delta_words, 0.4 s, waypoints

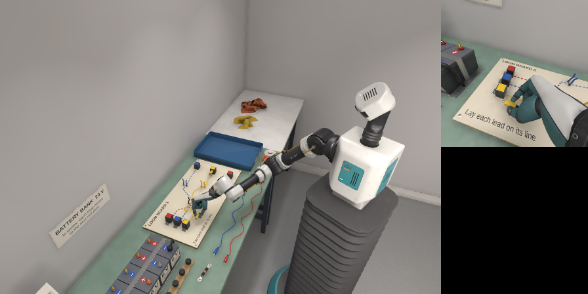R -126 1125 969, -19 89 -42, -91 0 42, 2, tips 16 34 124, 16 58 125, 7 45 63, -10 43 56, -22 42 51. Base. Camera 1200, -1 58 81, 100 1 0

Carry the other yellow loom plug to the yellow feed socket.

R left 40 down 16 away 24 tipnear 2 cw 2 tipleft 1 close 2t501517494i502486495m500500500r500500500l500500500 B500500500
